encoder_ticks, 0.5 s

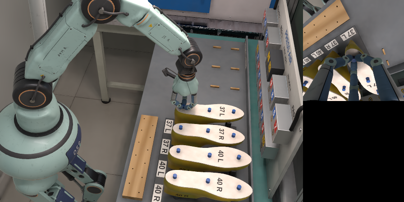R joints -20 27 104 -4 42 -7, 453 164 164, 1 0 -100, 87 50 0, 8, tips 0 -11 146, 11 7 146, -9 7 146. Torso joints 287. Base. Camera 473 -718 1137, -11 67 -74, 99 16 0
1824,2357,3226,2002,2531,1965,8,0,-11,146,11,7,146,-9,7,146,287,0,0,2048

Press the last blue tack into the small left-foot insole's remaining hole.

1824,2357,3226,2002,2532,1964,16,0,-15,146,14,9,146,-13,9,146,287,0,0,2048
